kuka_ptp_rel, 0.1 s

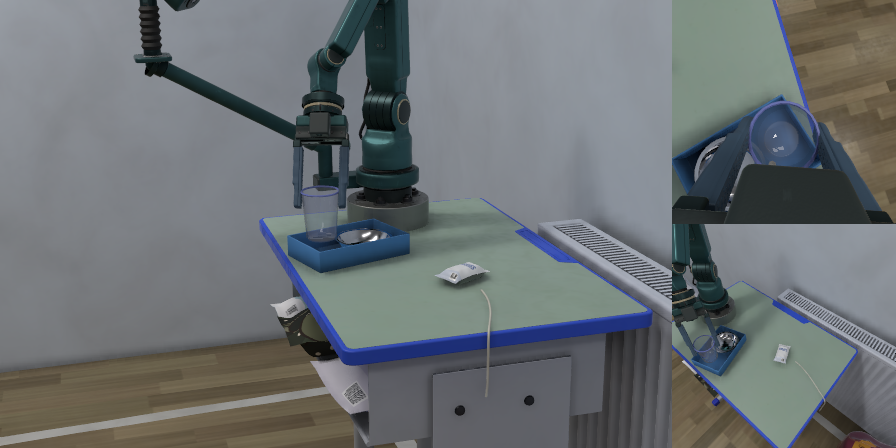R joints 48 -6 139 37 24 -58, 183 -167 103, 48 -17 -86, -34 -94 0, 59. Camera 1719 -511 532, -93 22 -29, 24 97 -3

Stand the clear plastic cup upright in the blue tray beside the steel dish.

PTP_REL {A1 1.19, A2 2.15, A3 0.15, A4 5.11, A5 -0.94, A6 -6.41}
GRIP(53.7)
